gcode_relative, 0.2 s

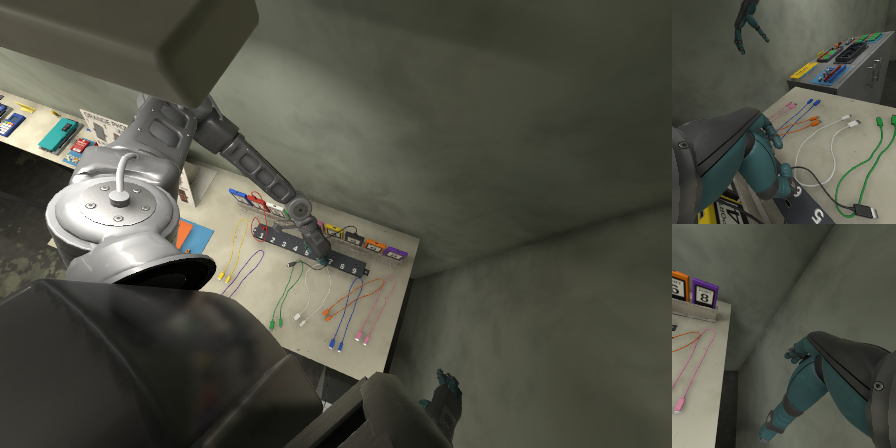R 251 -266 257, -1 0 -100, 100 0 -1, 96, tips 15 -12 123, 21 106 124, 4 106 125, -13 107 122. L 223 208 143, -20 -6 -98, -15 99 -3, 14, tips 17 -27 106, 17 -68 108, 7 -44 74, -10 -40 66. Base. Camera 191 42 967, 19 25 -95, 80 -59 0

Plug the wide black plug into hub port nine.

T2 G91 G1 X-22.2 Y15.2 Z-30.1 A0.0 B-0.1 C-0.1 S14.0
